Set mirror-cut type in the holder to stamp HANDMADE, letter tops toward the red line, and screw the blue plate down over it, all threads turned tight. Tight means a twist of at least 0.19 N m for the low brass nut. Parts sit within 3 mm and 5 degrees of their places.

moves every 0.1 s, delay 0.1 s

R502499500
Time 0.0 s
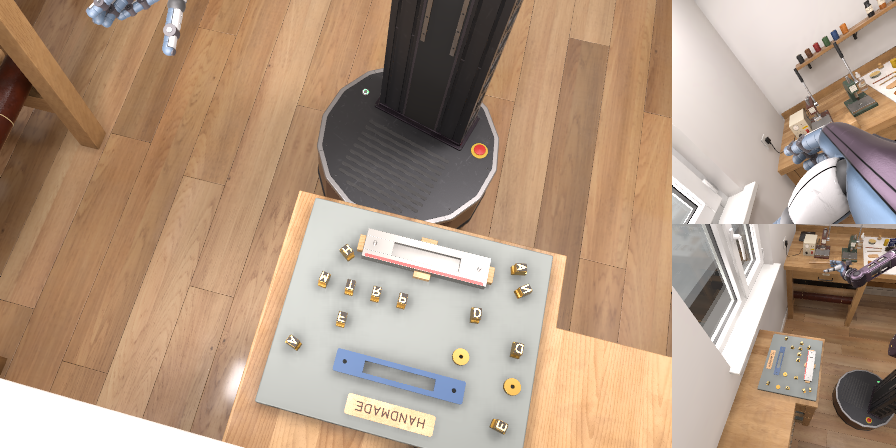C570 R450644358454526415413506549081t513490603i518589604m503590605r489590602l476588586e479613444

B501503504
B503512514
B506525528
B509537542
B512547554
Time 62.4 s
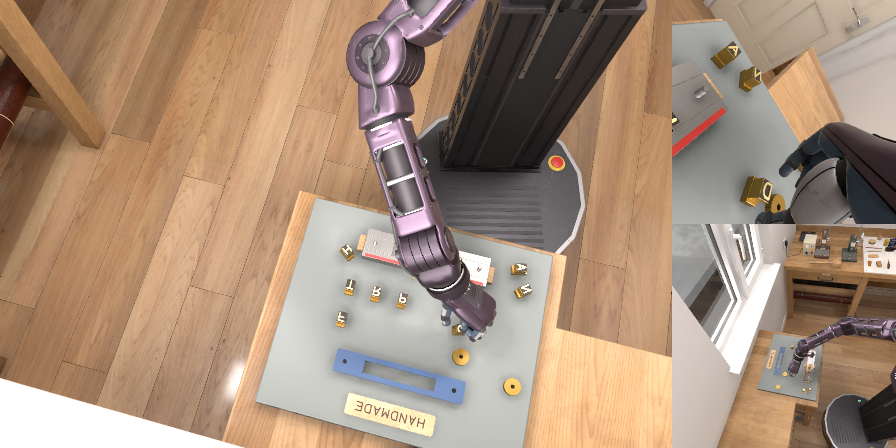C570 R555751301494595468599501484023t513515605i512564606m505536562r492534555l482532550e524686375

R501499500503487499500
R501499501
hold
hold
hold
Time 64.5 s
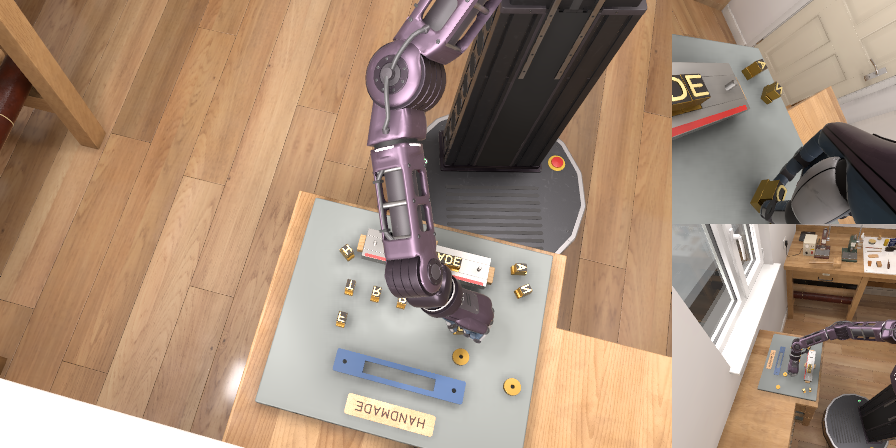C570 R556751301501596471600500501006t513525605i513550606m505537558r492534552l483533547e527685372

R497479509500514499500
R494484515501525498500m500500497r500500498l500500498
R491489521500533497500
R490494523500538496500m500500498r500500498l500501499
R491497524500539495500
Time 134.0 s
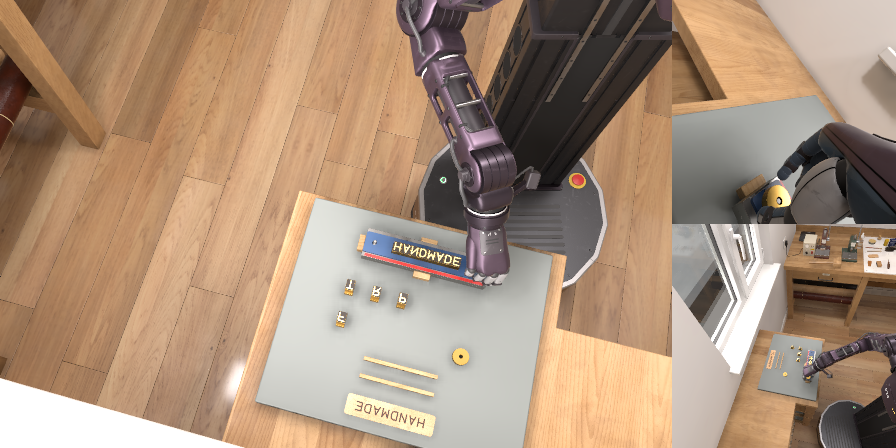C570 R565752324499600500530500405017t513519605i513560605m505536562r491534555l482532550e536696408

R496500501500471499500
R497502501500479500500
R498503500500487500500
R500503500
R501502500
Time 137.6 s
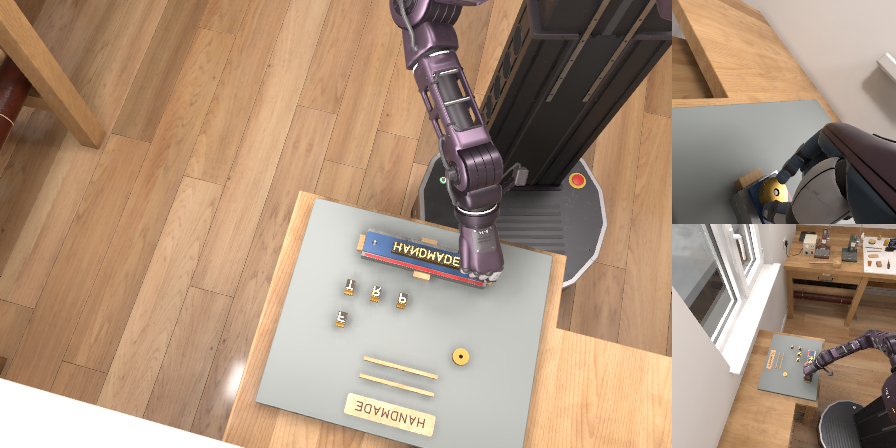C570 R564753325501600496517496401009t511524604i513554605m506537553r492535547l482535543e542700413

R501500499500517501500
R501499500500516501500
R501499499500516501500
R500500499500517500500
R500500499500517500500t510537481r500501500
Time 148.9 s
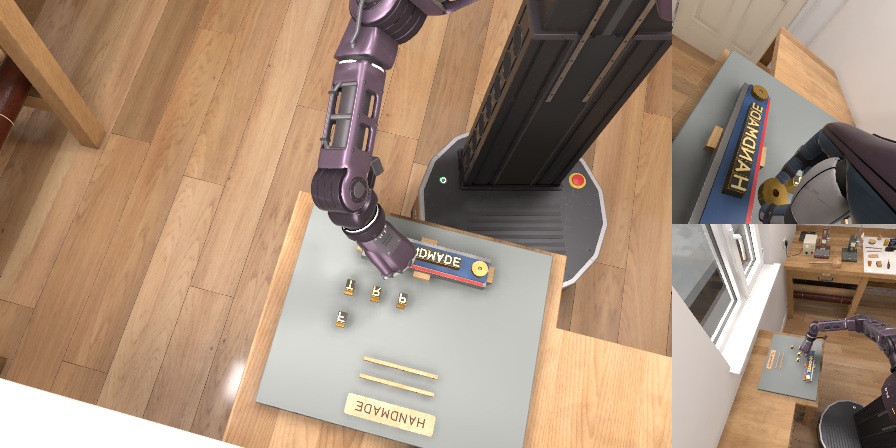C570 R525749330500600500584500446012t513521604i513554606m506537555r492535549l482534544e522682400

R492501513
R497500505
hold
hold
hold
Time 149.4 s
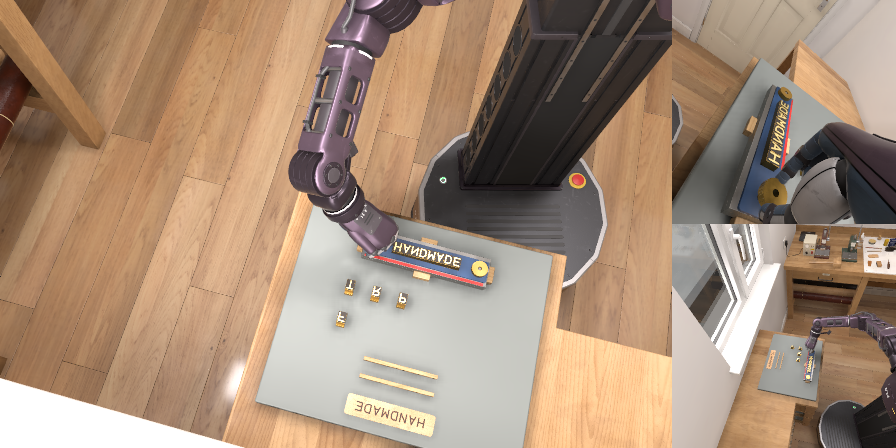C570 R521749335500600500587499451012t513521604i513554606m506537555r491535548l482534544e522681401

R502501500
R503503501501500501500
R503504501
R502504500
R501504500
R501503500
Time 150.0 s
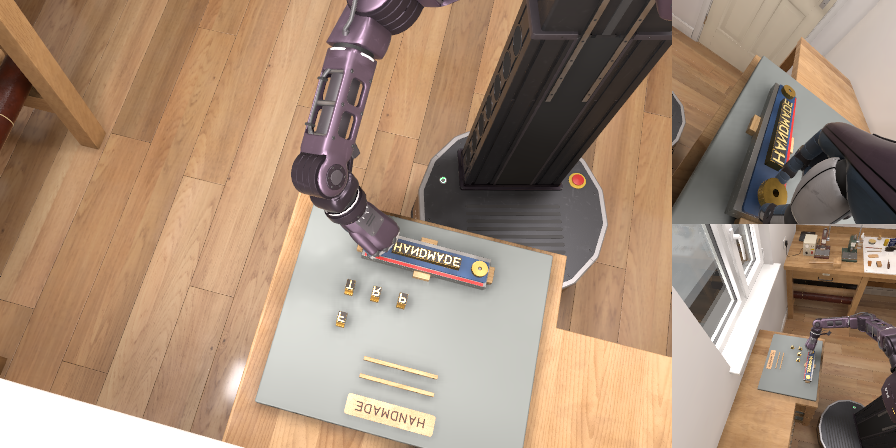C570 R522751335500600500587501451012t513521604i512554606m506537555r491535548l482534544e522682401

R501502500
R501501500500501500500
R501500500500506500500
R501500500500512500500
R500500500500521500500
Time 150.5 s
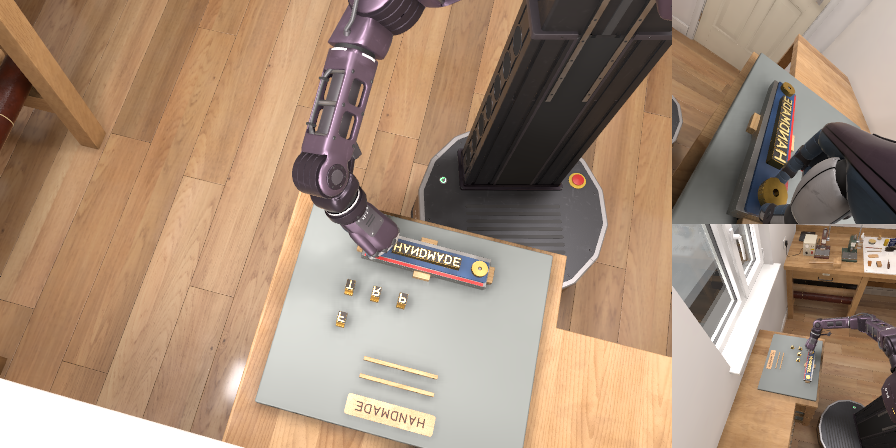C570 R522752335500600500583500444012t513521604i512554606m506537555r491535548l482534544e522682403

R500500500500528500500
R500500500499532500500
R500500500499533500500
R501500500500533500500
R501500500500533500500
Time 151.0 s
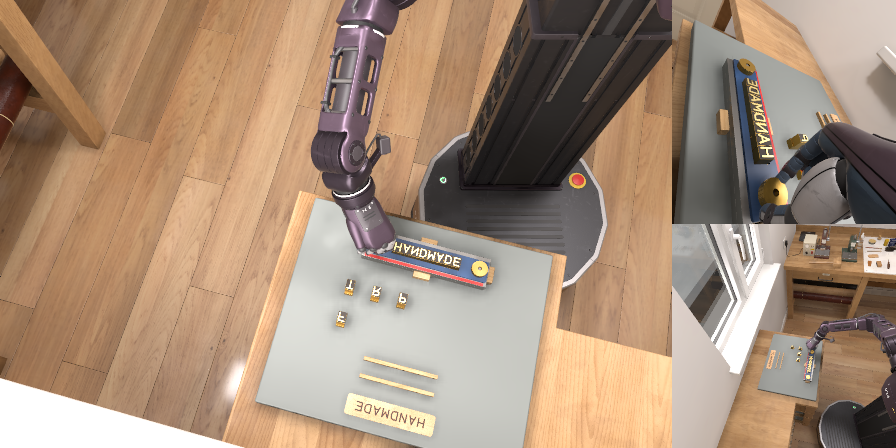C570 R522752335500600500545500411012t512522604i512554606m506537555r491535548l482534544e524682414

R501500500500533500500e512508518
R500500500500534500500
R500500500500533500500
R500500500500532500500
R501500500500526501500
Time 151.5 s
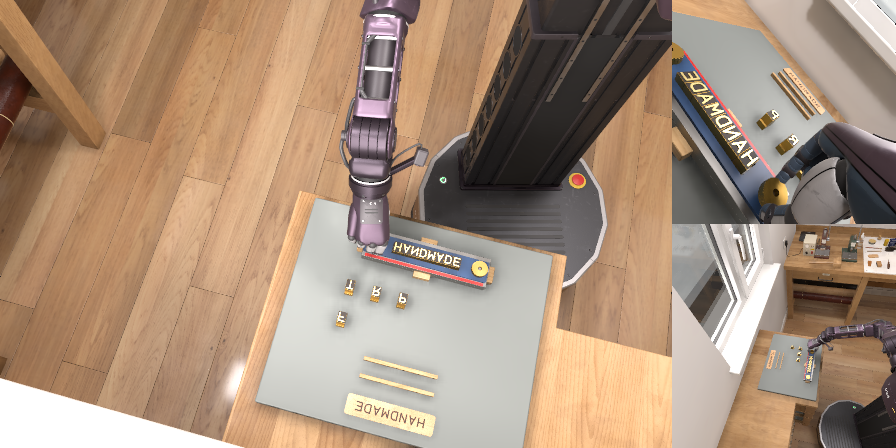C570 R521752336501600500491500400012t512522604i512554606m506537555r491535548l482534544e534690422

R501500500500518501500t502509498
R501500500500509501500
hold
hold
hold
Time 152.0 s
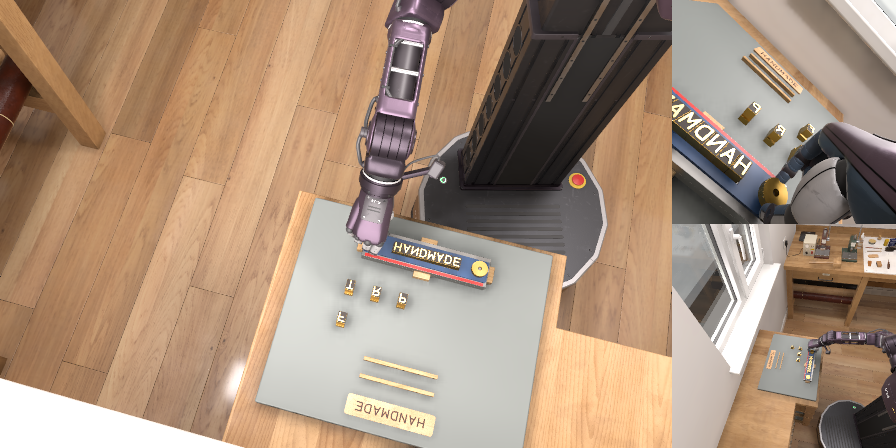C570 R521752336500600500475500403012t513522604i512554606m506537555r491535548l482534544e541695422

R496500501t501504499i501495499
R490499501t499500500i500499500
R487499498t499498500i499502500
R491499492t499496500i499505500
R509500489i500508500m500500502r500500501l500500501
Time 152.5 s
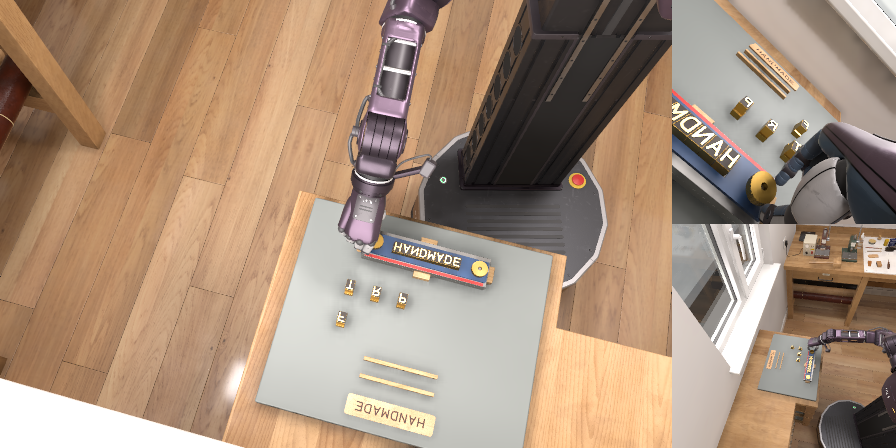C570 R517752335500600500475500403014t512520604i512556606m506537554r491535548l482534544e538694421

R526500491t500499500i500505499m500501503l501498502
R529500504i500502499m500500503r500498503l501498503
R518499517t506506500m500499504
R493500521t504505500r500499502
R475500513t501501500i500499500m499500503r500500502l500500501
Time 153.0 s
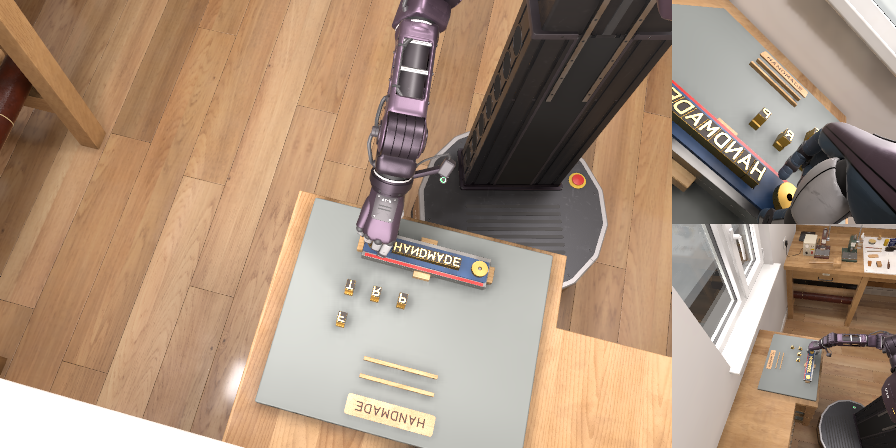C570 R525752338500600500475500403018t513519604i513563605m506536560r491533551l482532547e542695425

R472501496l500500501
R484501483i500493500m500500501r500500502l500500501
R509499479i500497500m500500501r500500502l500500501
R528499486500500500500i500499500
R530499503m500500501r500500502l500500501
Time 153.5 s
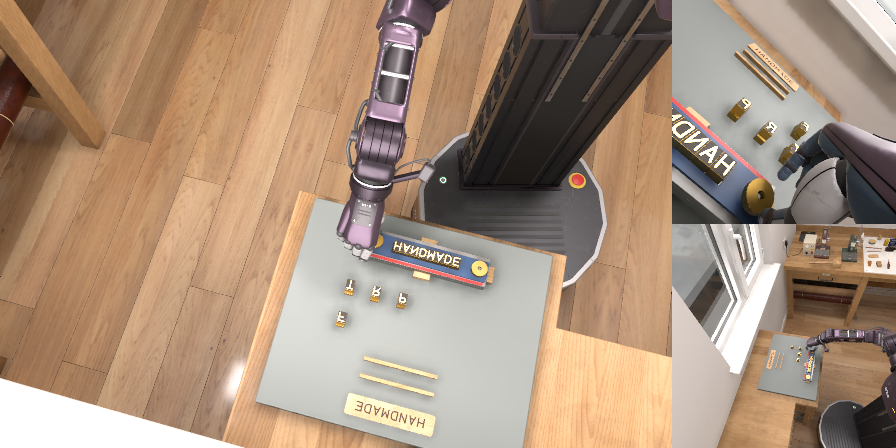C570 R521752333500600501475500403022t506514604i512560605m505536561r491533554l482532549e540696420

R518499516t507506500
R493500521t504505500
R474500513t501502500
R471501496
R484501483t499499500i499493499
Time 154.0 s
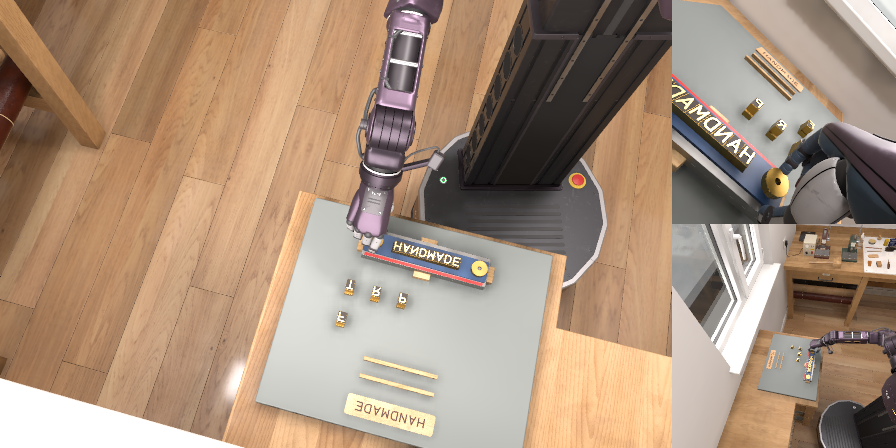C570 R518752338500600500475500403017t513520605i512562606m505536562r492533555l482532549e538692424

R509499478i500498500
R528499485
R530499503t501501500
R518499517t508506500
R493500521e499492518
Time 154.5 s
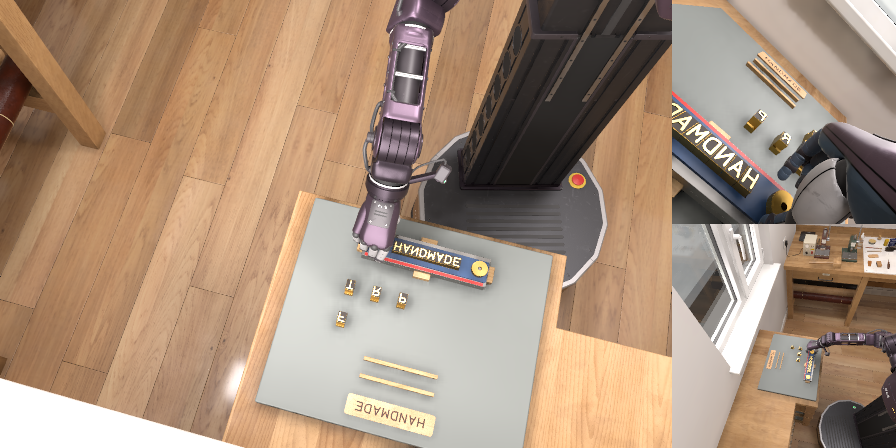C570 R525752336500600500475500403018t512518605i513560606m505536562r492533555l482532549e542696423

R475500514
R472501496t499500500
R484501483t499500500i499493499
R509500478i500497499
R528499486i500499500
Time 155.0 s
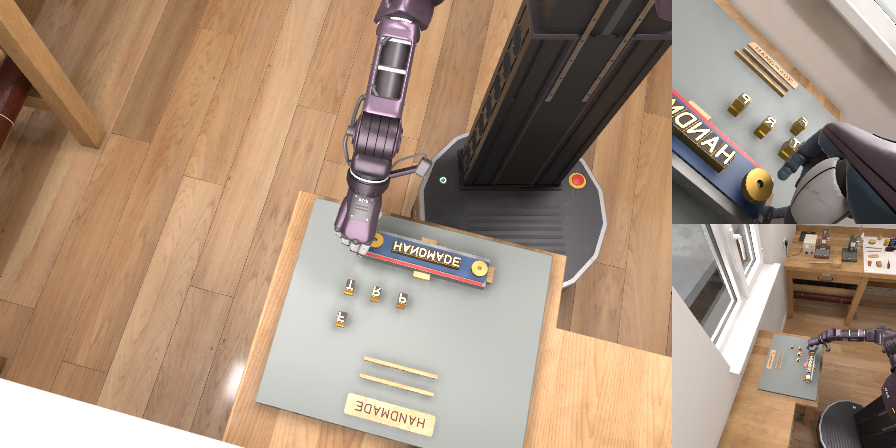C570 R518752334500600500475500403017t511518604i512559605m505536562r492533555l482532549e538694420

R530499503
R518498517t508505500
R493500520t505505500
R474500513t501501500
R472501496
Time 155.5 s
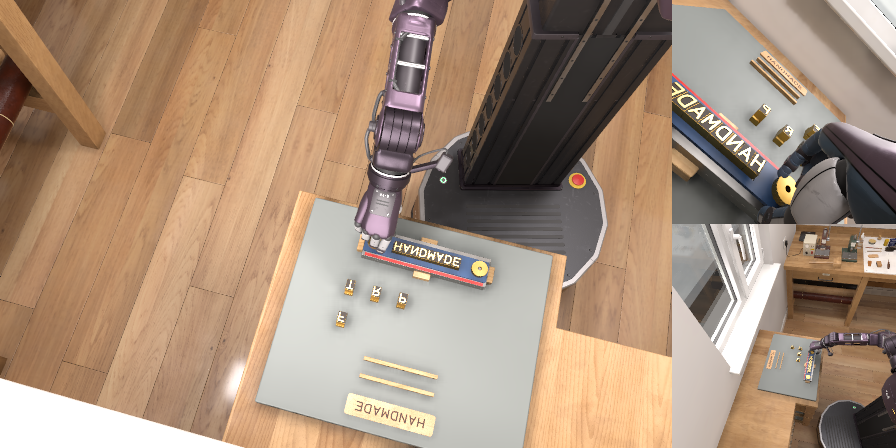C570 R520752339500600500475500403018t513519605i513563606m505536562r492533555l482532549e540693425

R484501483
R509499478
R527499486
R529499503
R518499517t508506500
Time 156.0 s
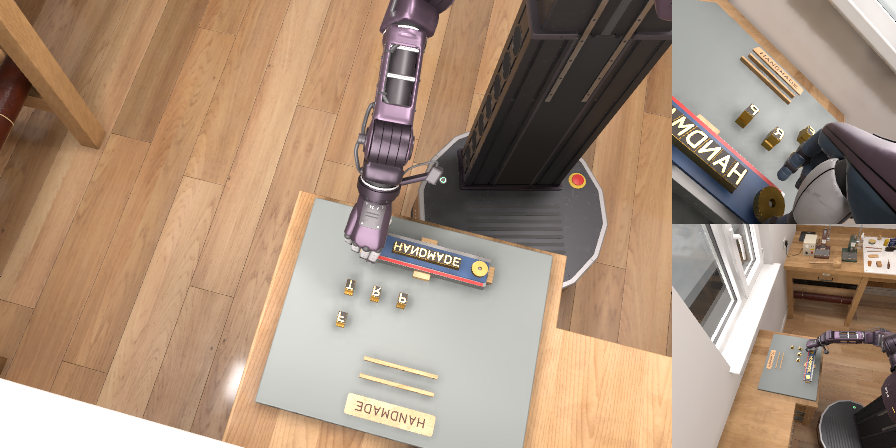C570 R525752335500600500475500403019t511517605i513560606m505536562r492533555l482532549e541696421

R494500520
R475500513t501501500
R472501496
R484501483
R509499478
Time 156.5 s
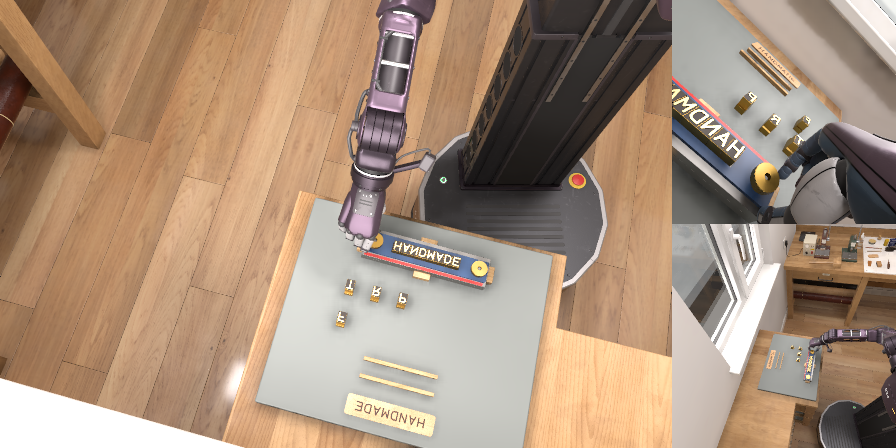C570 R517752335500600500475500403016t513519605i513560606m505536562r492533555l482532549e537692422

R527499486
R529499503
R518499517t507506500
R494500521t504505500
R475500514t501501500
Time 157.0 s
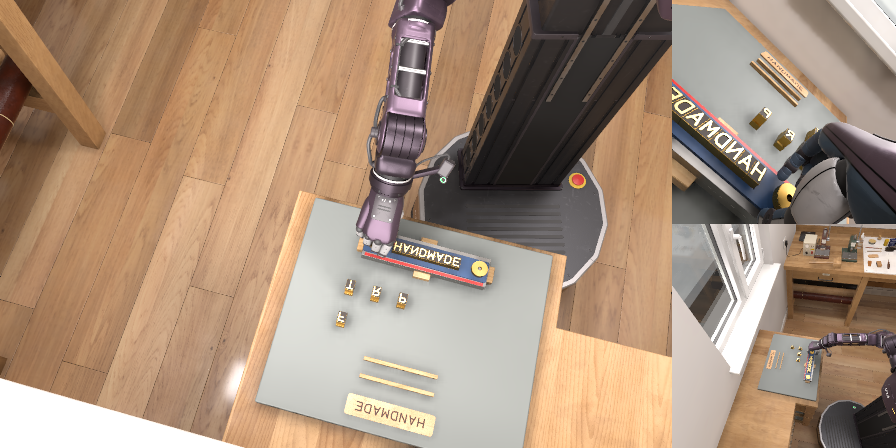C570 R525752338500600499475500403017t513519605i513561606m505536562r492533555l482532549e541694425

R471500496
R484501483
R509500478t499500500
R528499485
R530499503
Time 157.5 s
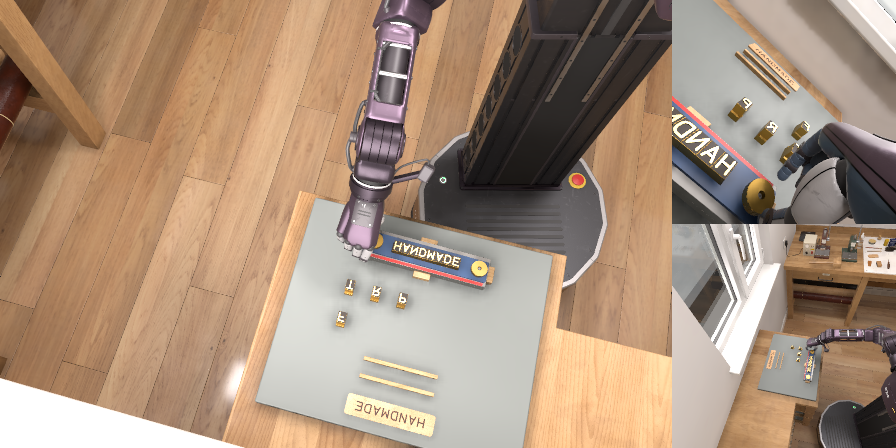C570 R521752333500600500475500403022t506514605i513560606m505536562r492533555l482532549e538694420

R518499517t508506500
R493500521
R475500514t501501500
R473500501
R484501492i499493499
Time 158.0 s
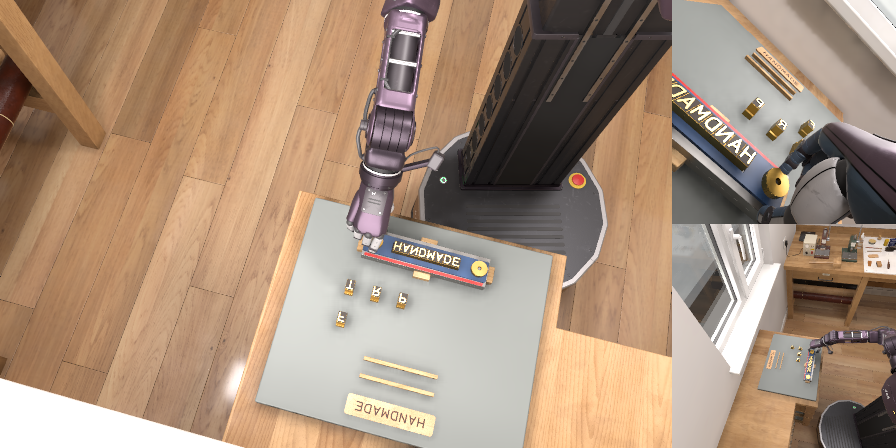C570 R518752339500600500475500403017t513519605i513562606m505536562r492533555l482532549e537691425

R495499490i500497499
Ri500499500
hold
Ri500501500
hold
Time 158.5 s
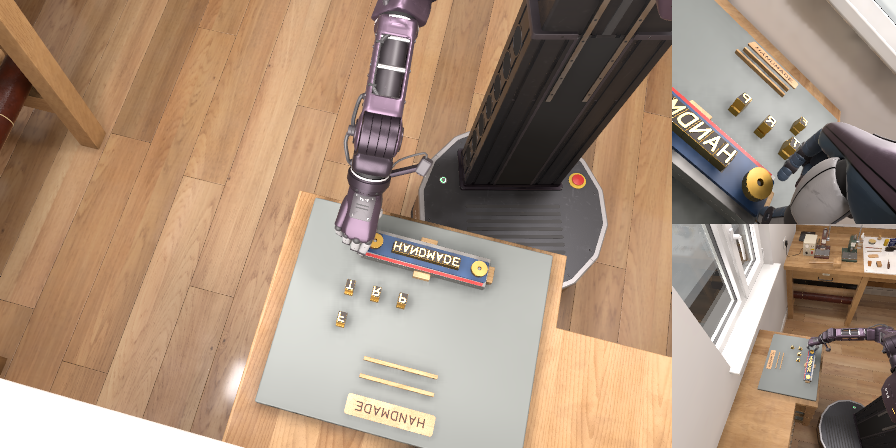C570 R517752337500600500475500403017t513519605i513559606m505536562r492533555l482532549e536691422

hold
hold
R502500499
hold
R501500499
hold
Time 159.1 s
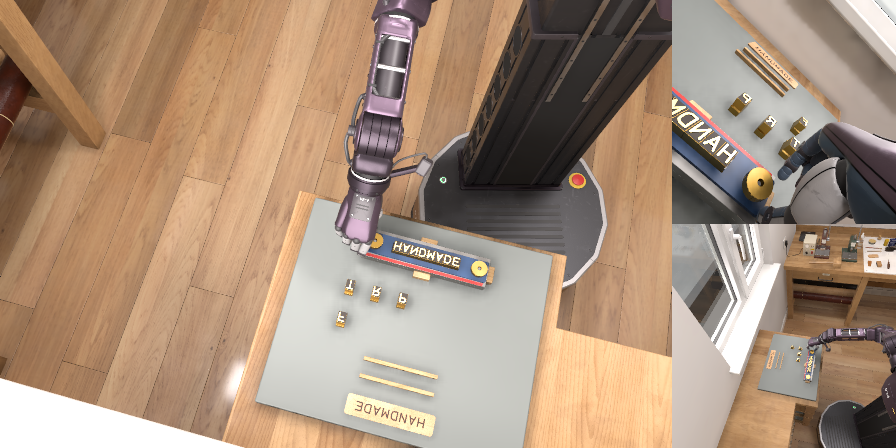C570 R517752336500600500475500403017t513519605i513560605m505536562r492533555l482532549e536691422

hold
R500499495
R501499491
R514500488
R527500491
R529500504
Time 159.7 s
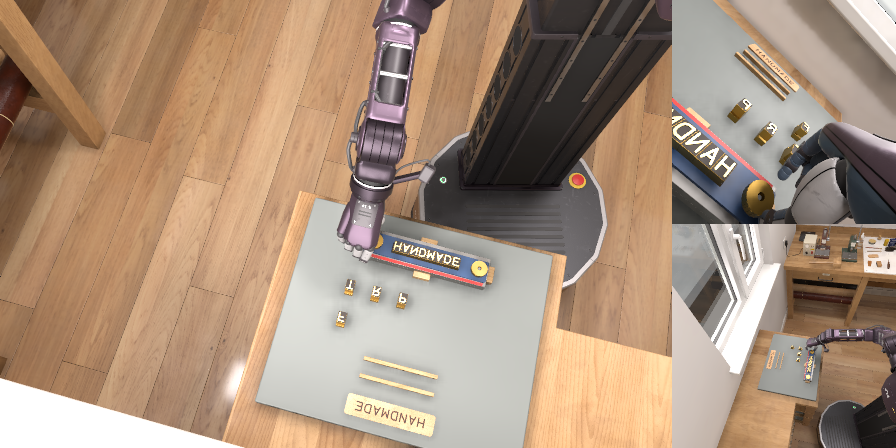C570 R521752333500600500475500403022t506514605i513560605m505536562r492533555l482532549e538694420

R518499516t507506500
R494500520
R475500513
R472501497
R484501483t499500500i499493500
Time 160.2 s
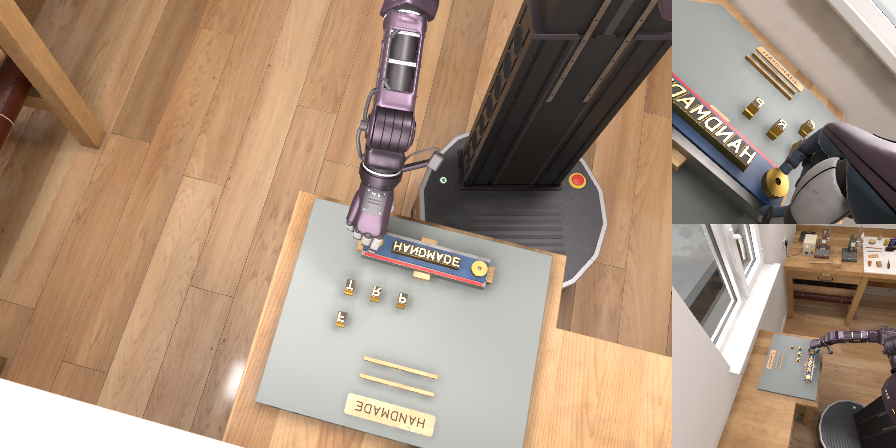C570 R518752338500600500475500403017t513519605i513562605m505536562r492533555l482532549e536691424

R509499478i500497500
R527498485i500499500
R529499503
R518499517t508505500
R494500521t505505500
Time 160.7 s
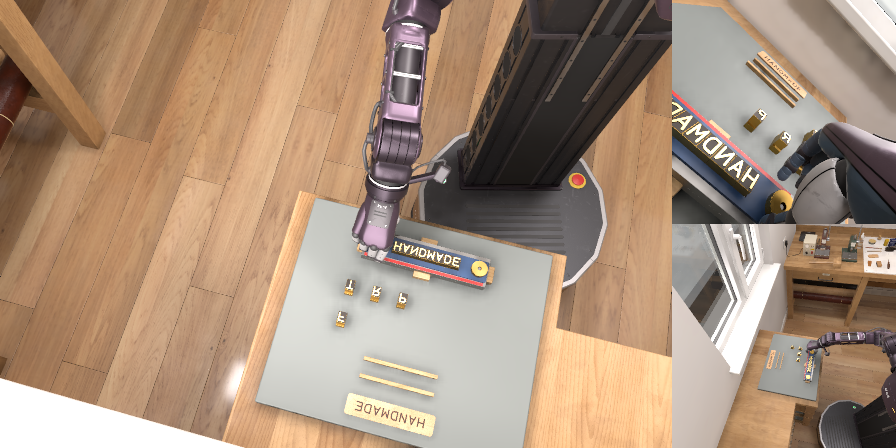C570 R525752336500600500475500403018t512518605i513560606m505536562r492533555l482532549e540694423

R475500514t502501500
R472501497t500501500
R483501483t499500500i499493499
R509499478
R528499485i500499500
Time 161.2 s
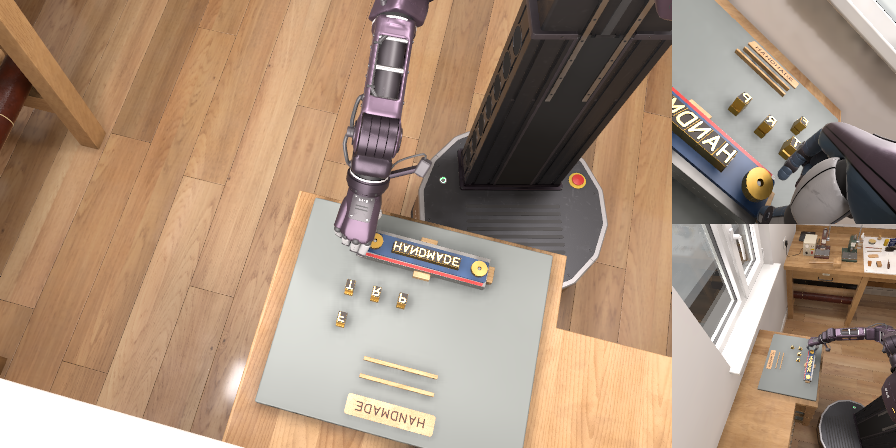C570 R519753334500600500475500403019t508516605i512560605m505536562r492533555l482532549e535692420

R529499503
R518499517t508505500
R493500521
R475500513t501501500
R472501496
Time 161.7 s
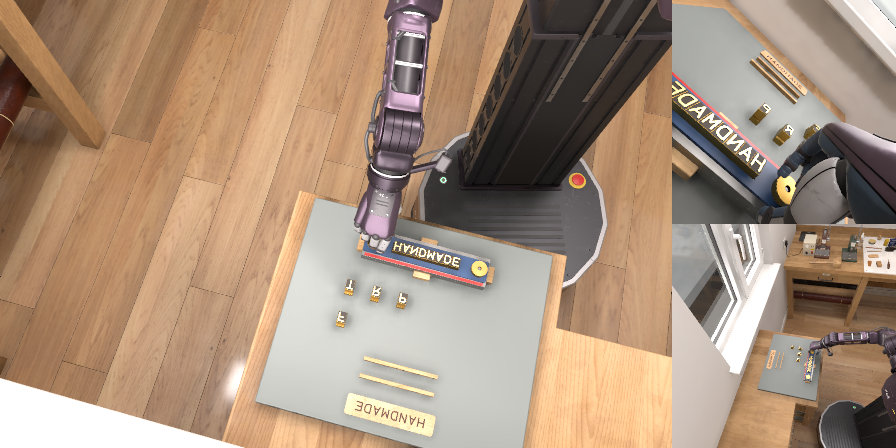C570 R520752339500600500475500403019t513519605i513564606m505536562r492533555l482532549e537691425

R484501483i499493499
R509499478
R528499486i500499500
R529499503
R518499517t507506500
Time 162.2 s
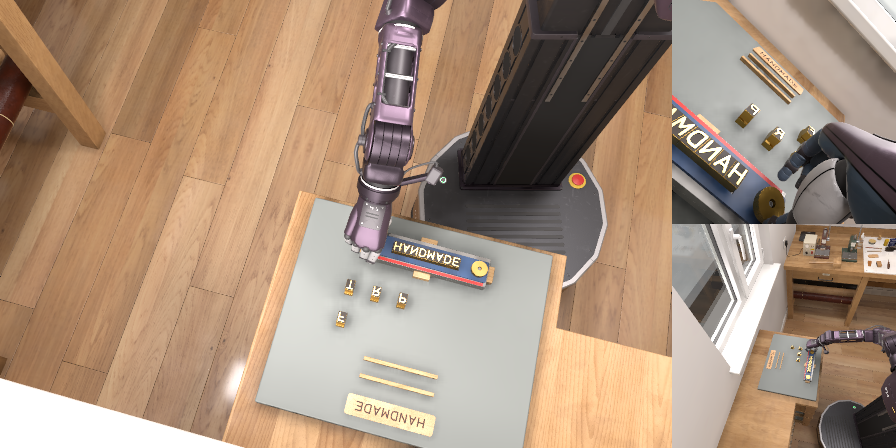C570 R524752334500600500475500403020t510515605i512559606m505536562r492533555l482532549e538694421

R493500521t504505499
R475500514t501501500
R472501497
R484501483t499499500
R508499478
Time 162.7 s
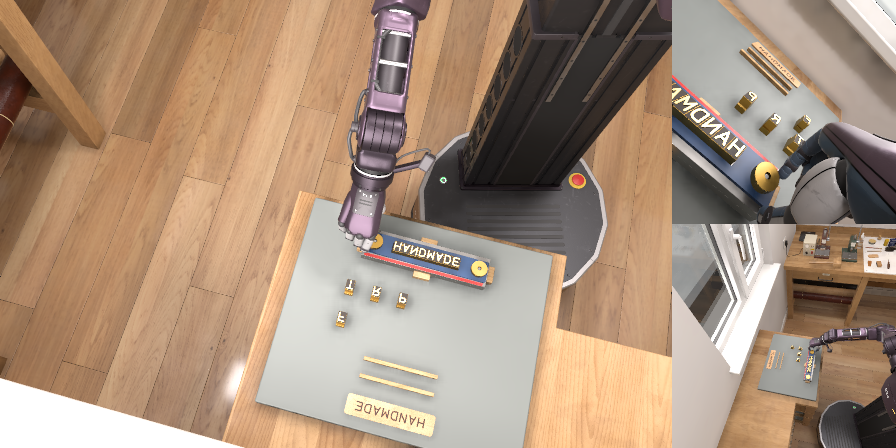C570 R517753336500600500475500403017t513519605i513560606m505536562r492533555l482532549e534690422

R527499485
R529499503t501501500
R519499517t507506500
R493500521t504505500
R475501514
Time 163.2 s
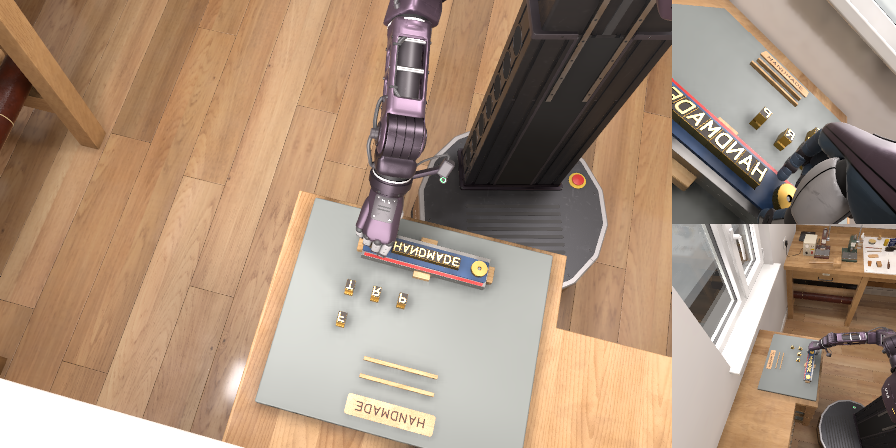C570 R523752338500600499475499403019t513519605i513564606m505536562r492533555l482532549e538692425

R472501497t500501500
R484501483t499500500
R508499478
R527499485t500499500
R529499503
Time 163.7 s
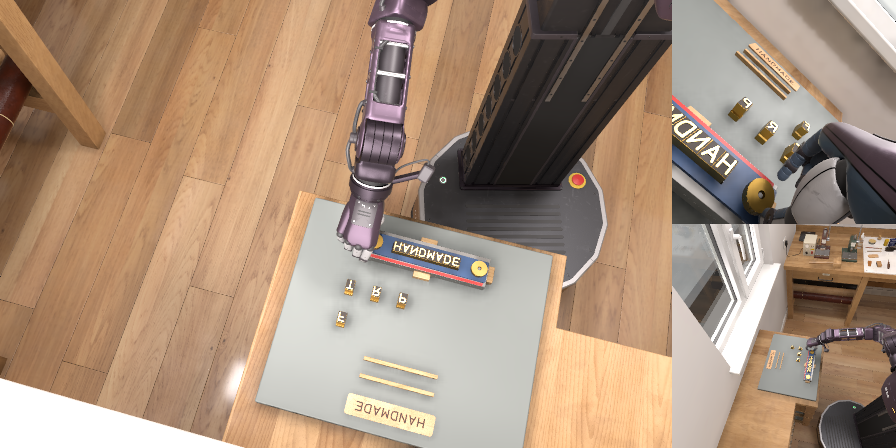C570 R521753333500600500475500403021t506514604i513559606m505536562r492533555l482532549e536692420

R518499517t508505500
R493500521t504505500
R475500514t501502500
R472500496
R484501483t499500500
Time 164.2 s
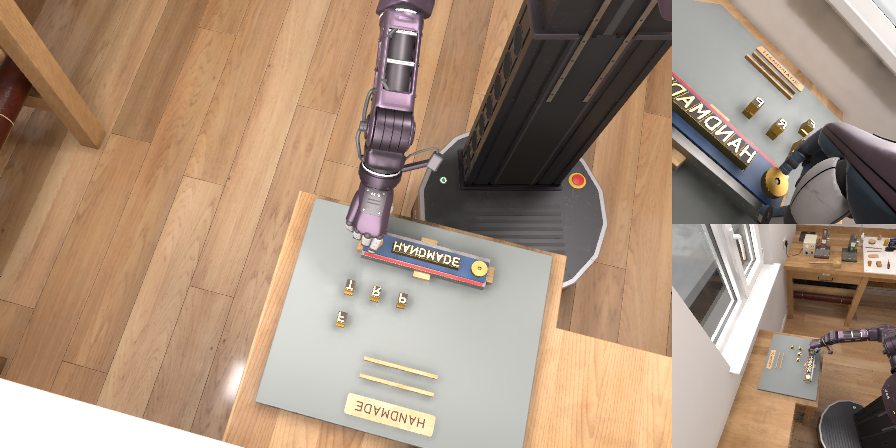C570 R518753338500600500475500403017t513519605i513561606m505536562r492533555l482532549e534689424

R509500478
R528499486
R529499503
R518499517t508505500
R493500521
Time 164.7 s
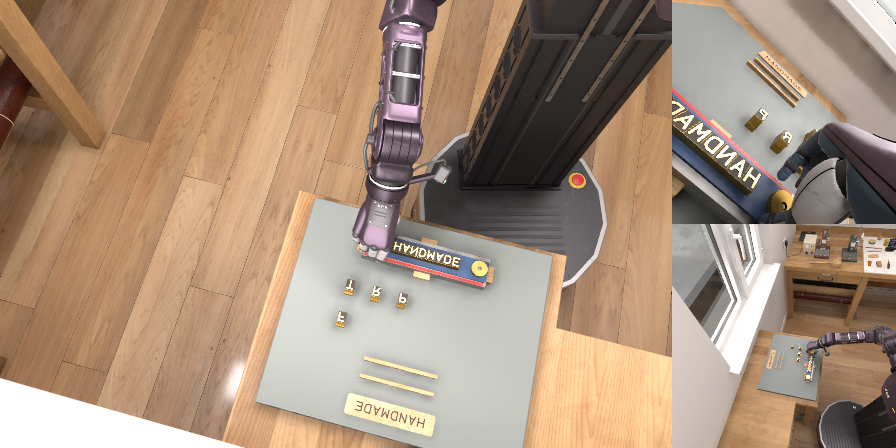C570 R525752336500600500475500403017t512518605i513559606m505536562r492533555l482532549e538693423

R475500514t501501500
R473500501
R483501493
R496499490
R501499494
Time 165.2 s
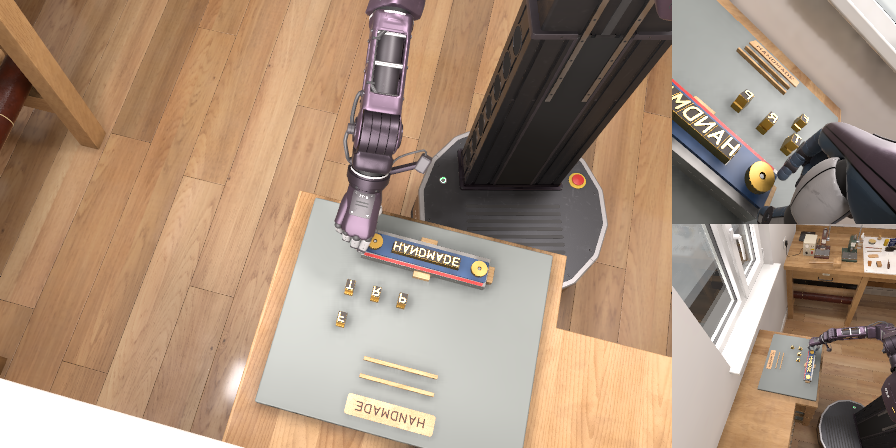C570 R517753337500600500475500403016t513519605i513560606m505536562r492533555l482532549e533689422

hold
hold
R500500500
hold
Re503503500
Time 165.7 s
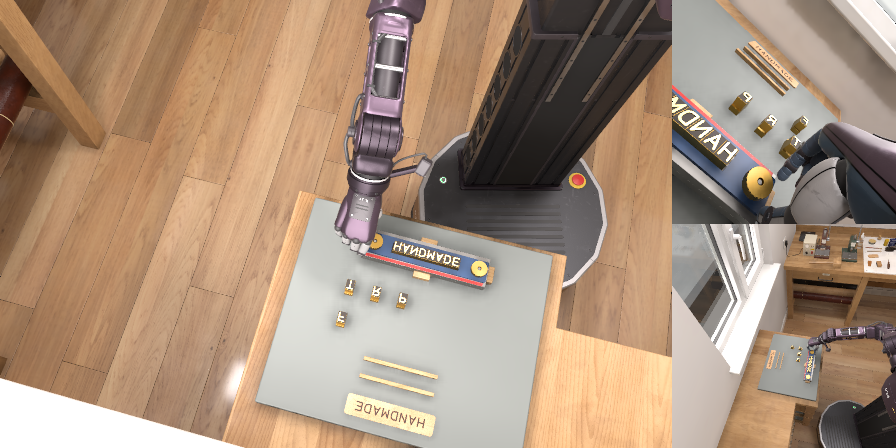C570 R517753337500600500475500403016t513519605i513559606m505536562r492533555l482532549e533689422

Re510509500
Re517515499
Re521518498
hold
Re508507499
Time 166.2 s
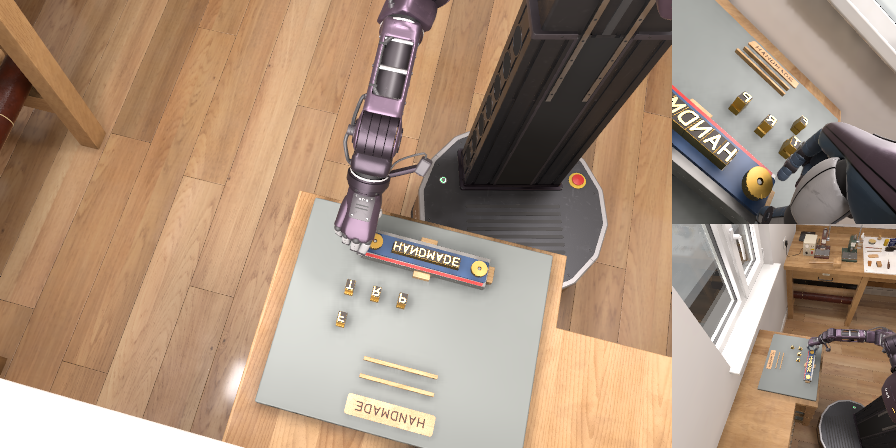C570 R517753336500600500475500403016t513519605i513559606m505536562r492533555l482532549e540695422

hold
hold
hold
R500500495
R501499490
R514499487
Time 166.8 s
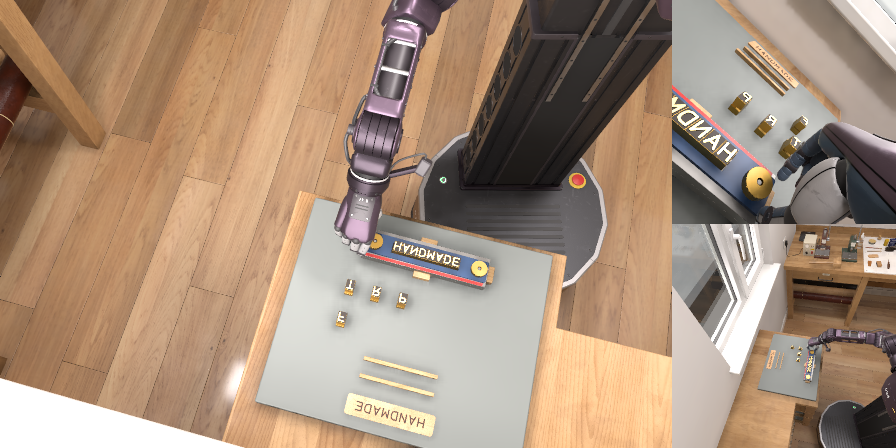C570 R517753336500600500475500403016t513519605i513559606m505536562r492533555l482532549e541696420

R527500491
R529500504
R518499517t507506500
R494499520
R475500514t501501500
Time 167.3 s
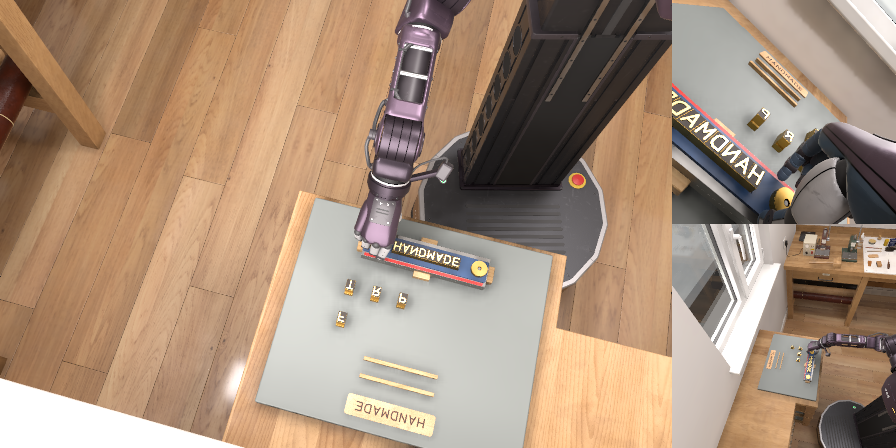C570 R525752337500600500475500403017t513519605i513560606m505536562r492533555l482532549e545697425

R472501496
R484501483
R509499478
R527499484
R527499496
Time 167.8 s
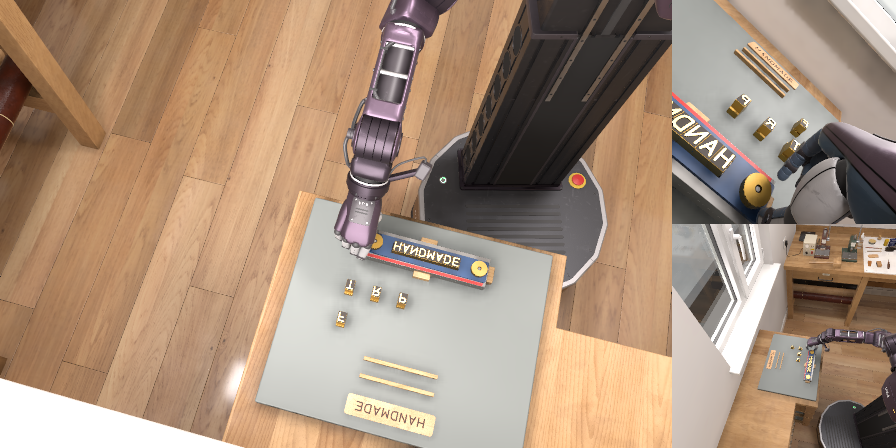C570 R519753333500600500475500403020t508516605i513559606m505536562r492533555l482532549e542698419

R517499504t507506500
R505499506500495500500t504506499
R499498503500488500500t501502500
R496498501500478500500
R496499501500471500500t499499500
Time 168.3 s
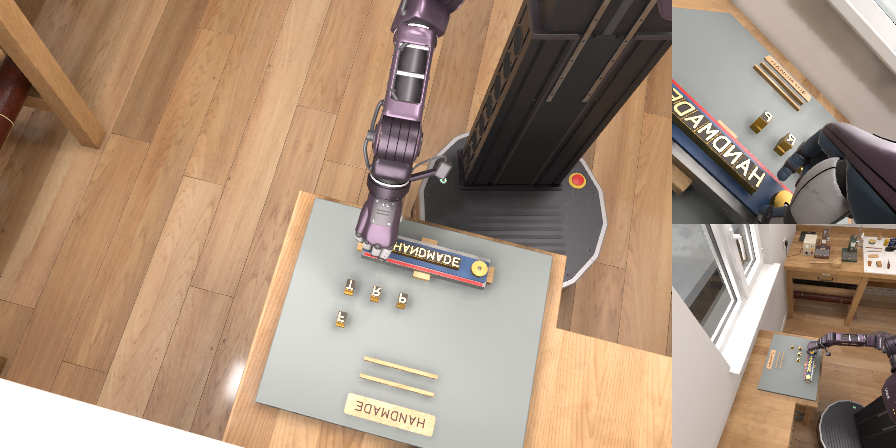C570 R524752334500600500485500401016t513520605i513559606m505536562r492533555l482532549e538693421

R496500501501467500500e459464487
R496499501500466500500e467470482
R496499500500466500500e477480480
R495499500500468500500e486490480
R497501500500474500500t499501500
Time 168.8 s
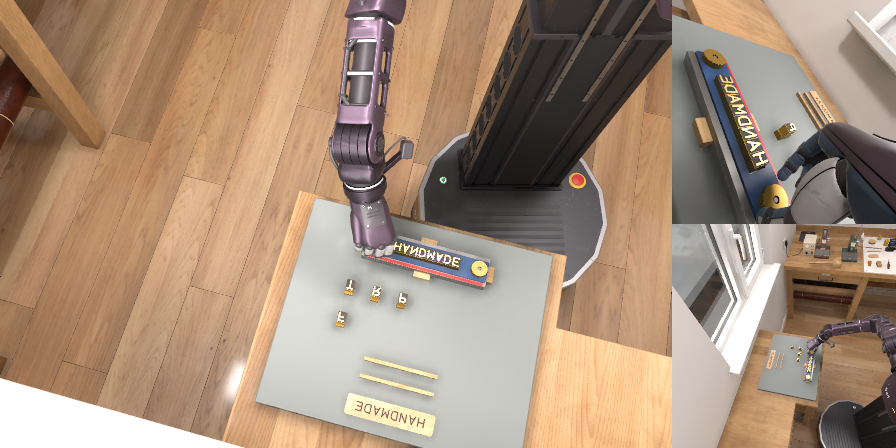C570 R522752335499600500544501410017t513518605i513559606m505536562r492533555l482532549e523681414

R499502500500483499500
R500503500500491500500t500501500
R501503500
hold
Ri500501500
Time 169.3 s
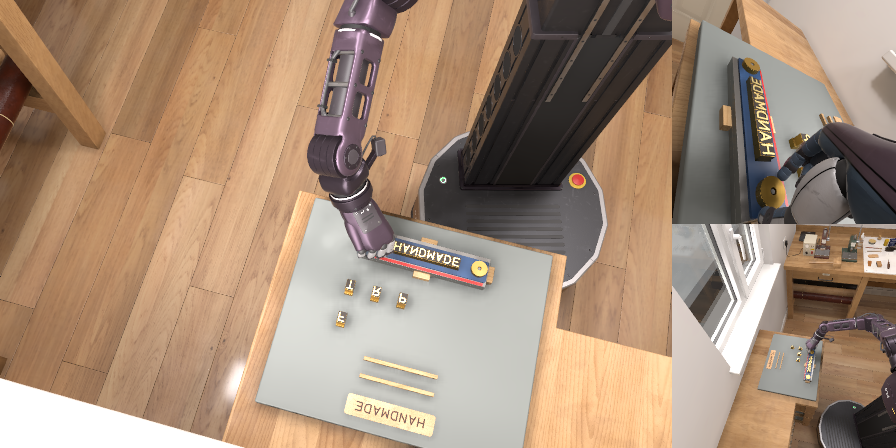C570 R521753335500600499558500419016t512519605i512559605m505536562r492533555l482532549e523682410

hold
hold
R501500501499500499500
R500499501498500498500
R501498500498500498500
hold
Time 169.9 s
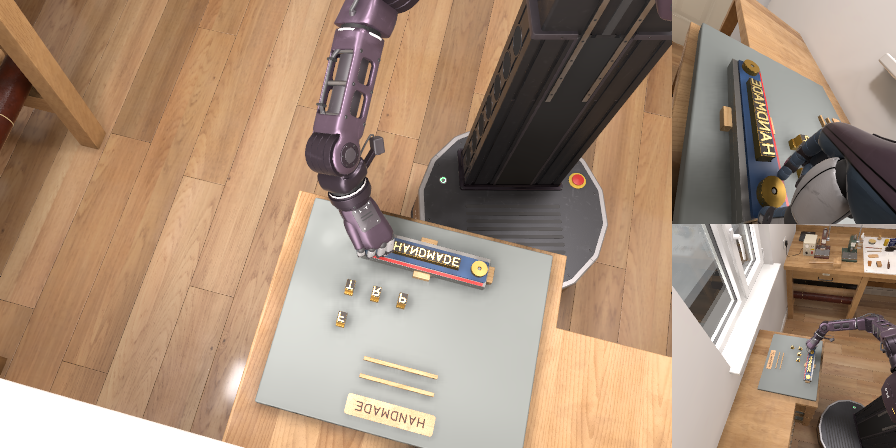C570 R521753335502600497558497419016t512519605i513560605m505536562r492533555l482532549e524683411

R501499500
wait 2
Rt500505500i500494500l501501501
R502500499
Rt500505500i500494500
Rt500501500i500498500
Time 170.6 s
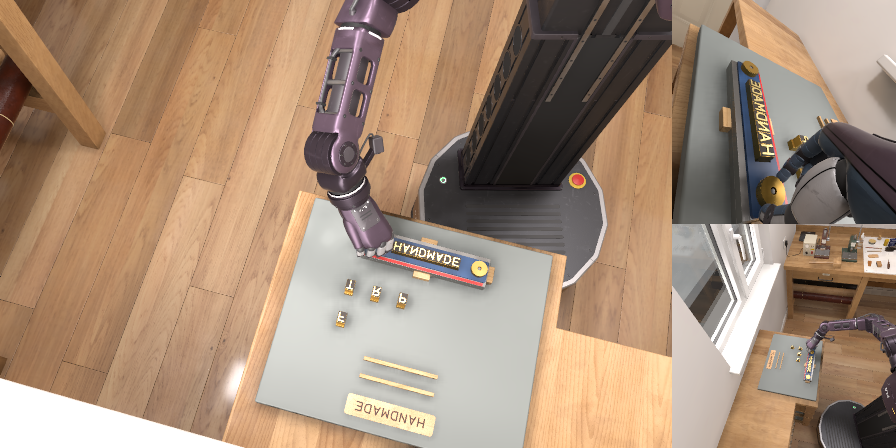C570 R521753335502600497558497419012t512521605i513556606m505536562r492534556l482533550e524683411

Rt502516495i502485495m500500499r500500499l500500499
Rt504530487i505472487m500500497r500500497l500500498
Rt505539480i507465480
Rm500500497l501500498
Ri507465479m500500497r500500498l501500498
Rr500500498
Rt506537480m500500497r500500498l500500498
hold
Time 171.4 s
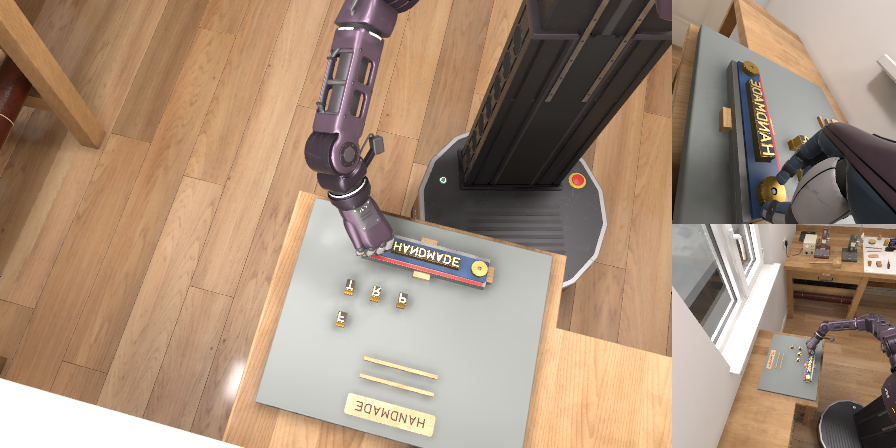C570 R521753335502600497558497419009t512524604i513554605m505537555r492533550l482533545e524683411

Rm500500498r500500498l500500498
hold
Rm500501498r500501498l500501498
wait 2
R502499499500505500500
R502499499500511500500r500501499l500501499
R502499499500516500500
